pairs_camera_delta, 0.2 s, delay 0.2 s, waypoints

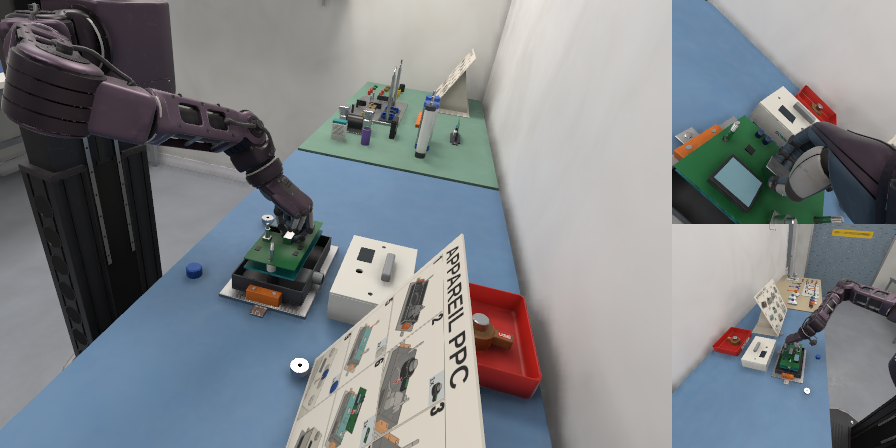R -81 18 765, -13 84 53, 97 22 -11, 11, tips 13 26 105, 20 50 105, 5 49 105, -9 36 47, -18 35 43. Base. Camera 1358, 11 -86 -50

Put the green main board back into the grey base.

position x=+0 y=+0 z=+0 grip=+14 thumb thumb_x=+0 thumb_y=-11 thumb_z=+0 index index_x=+0 index_y=+12 index_z=+0 middle middle_x=+0 middle_y=+12 middle_z=+0 ring ring_x=+0 ring_y=+0 ring_z=+2 little little_x=+0 little_y=+0 little_z=+1 | base forward=+0 left=+0 turn_left=+0.0
